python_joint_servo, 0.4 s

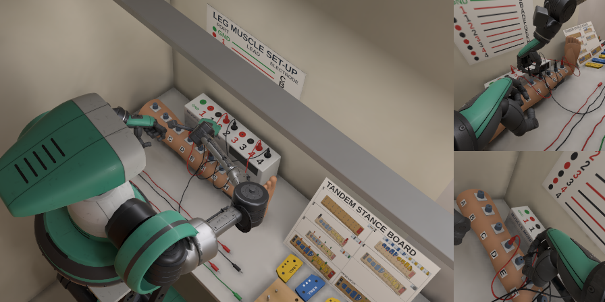R joints 74 7 -99 79 45 -49 61, 485 155 990, -1 9 -100, 86 50 4, 1, tips 18 34 107, 18 56 109, 6 45 62, -11 43 56, -22 42 51. L joints -23 23 21 120 75 -67 -24, 352 244 996, 4 -51 -86, -91 33 -24, 12, tips 18 -28 106, 18 -66 108, 6 -44 74, -10 -40 66, -21 -39 60. Torso joints 418. Base. Camera -258 -614 2420, 44 38 -81, 71 -70 6
right.servo_j([1.300, 0.122, -1.720, 1.376, 0.784, -0.849, 1.065])
right.gripper.move(0.001)
right.move_thumb(0.018, 0.034, 0.107)
right.move_index(0.018, 0.056, 0.109)
right.move_middle(0.006, 0.045, 0.062)
right.move_ring(-0.011, 0.043, 0.056)
right.move_little(-0.022, 0.042, 0.051)
left.servo_j([-0.405, 0.400, 0.365, 2.093, 1.303, -1.161, -0.418])
left.gripper.move(0.012)
left.move_thumb(0.018, -0.028, 0.106)
left.move_index(0.018, -0.066, 0.108)
left.move_middle(0.006, -0.044, 0.074)
left.move_ring(-0.010, -0.040, 0.066)
left.move_little(-0.021, -0.039, 0.060)
torso.move(0.418)
base.move(0.000, 0.000, 0.000)

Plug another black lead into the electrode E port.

right.servo_j([1.277, 0.122, -1.727, 1.376, 0.723, -0.838, 1.107])
right.gripper.move(0.000)
right.move_thumb(0.021, 0.059, 0.090)
right.move_index(0.023, 0.033, 0.091)
right.move_little(-0.022, 0.041, 0.051)
left.servo_j([-0.405, 0.400, 0.365, 2.094, 1.302, -1.161, -0.416])
left.move_index(0.017, -0.066, 0.108)
left.move_middle(0.006, -0.044, 0.073)
left.move_little(-0.021, -0.040, 0.059)
